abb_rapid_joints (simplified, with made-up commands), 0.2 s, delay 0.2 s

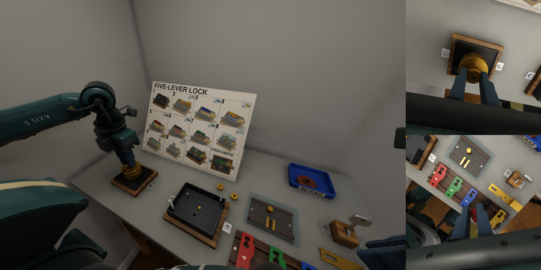R joints 118 55 -77 142 -60 90 -136, 253 -148 174, 14 14 -98, 74 -67 1, 12. L joints 78 94 -64 130 -80 100 -144, 293 378 88, 0 0 -100, -1 -100 0, 23. Torso joints 314. Base. Head 24 34. Camera 110 36 400, 75 34 -56, 41 -91 0
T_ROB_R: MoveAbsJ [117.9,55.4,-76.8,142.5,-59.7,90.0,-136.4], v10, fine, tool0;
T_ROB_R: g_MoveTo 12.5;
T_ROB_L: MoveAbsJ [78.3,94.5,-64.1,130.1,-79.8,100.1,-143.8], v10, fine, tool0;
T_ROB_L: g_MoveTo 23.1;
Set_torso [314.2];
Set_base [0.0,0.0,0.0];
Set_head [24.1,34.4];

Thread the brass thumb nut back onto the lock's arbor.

T_ROB_R: g_MoveTo 0.4;
T_ROB_L: MoveAbsJ [77.4,94.4,-63.4,130.2,-79.9,100.0,-167.7], v20, fine, tool0;
T_ROB_L: g_MoveTo 38.1;
Set_base [0.0,0.1,0.0];
